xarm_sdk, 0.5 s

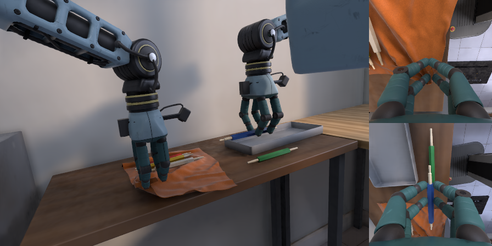R 337 -96 85, 0 0 -100, -99 16 0, 9, tips 19 -13 131, 19 12 131, -19 13 130, -19 -13 131. L 355 196 44, 0 -1 -100, -99 15 -1, 0, tips 19 2 131, 19 -9 131, -19 -7 132, -19 10 132. Base. Camera -17 326 216, 85 -49 -18, -51 -85 -11
right.set_servo_cartesian([336.9, -96.5, 85.1, 180.0, 0.1, -99.0])
right.set_gripper_position(71)
right.move_thumb(18.8, -13.2, 131.0)
right.move_index(18.6, 12.3, 131.1)
right.move_middle(-18.6, 12.8, 130.4)
right.move_ring(-18.6, -12.7, 130.6)
left.set_servo_cartesian([355.4, 196.1, 44.4, -179.7, -0.3, -98.8])
left.set_gripper_position(0)
left.move_thumb(18.8, 1.9, 131.0)
left.move_index(18.6, -8.8, 131.4)
left.move_middle(-18.6, -6.7, 132.4)
left.move_ring(-18.6, 9.6, 132.1)
base.move(0.0, 0.0, 0.0)

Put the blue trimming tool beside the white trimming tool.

right.set_servo_cartesian([336.9, -96.5, 85.2, 180.0, 0.0, -99.0])
right.set_gripper_position(0)
right.move_thumb(18.8, -4.0, 127.7)
right.move_index(18.6, -4.0, 124.0)
right.move_middle(-18.6, -2.1, 124.2)
right.move_ring(-18.6, 2.1, 124.2)
left.set_servo_cartesian([338.9, 210.7, 28.1, -179.9, -0.3, -98.7])
left.move_thumb(18.8, -8.5, 125.6)
left.move_index(18.6, 8.4, 123.3)
left.move_middle(-18.6, 12.2, 122.8)
left.move_ring(-18.6, -10.4, 122.1)
base.move(-0.1, -0.2, 0.0)
